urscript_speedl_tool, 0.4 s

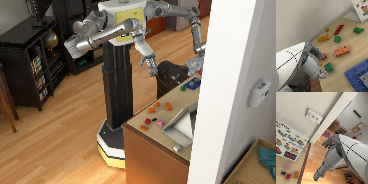R 44 730 1275, 0 100 0, 53 0 -85, 104, tips 9 -10 133, 25 112 135, 7 113 135, -11 113 131. L 572 1111 1824, 0 100 0, -69 0 72, 47, tips 13 -19 134, 25 -82 135, 7 -83 136, -11 -44 71. Base. Camera 1187, -1 57 82, 100 2 0

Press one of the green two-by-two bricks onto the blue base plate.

speedl(in_tool([0.000, 0.000, 0.000, 0.00, 0.00, 0.00]), a=5) # right
rq_move(0) # right
set_thumb([0.000, 0.000, 0.000]) # right
set_index([0.000, 0.000, 0.000]) # right
set_middle([0.000, 0.000, 0.000]) # right
set_ring([0.000, 0.000, 0.000]) # right
speedl(in_tool([0.003, -0.002, 0.031, 0.00, 0.00, 0.00]), a=5) # left
rq_move(138) # left
set_thumb([0.000, 0.000, 0.000]) # left
set_index([0.000, 0.000, 0.000]) # left
set_middle([0.000, 0.000, 0.000]) # left
set_ring([0.000, 0.000, 0.000]) # left
set_base([0.000, 0.000, 0.000])
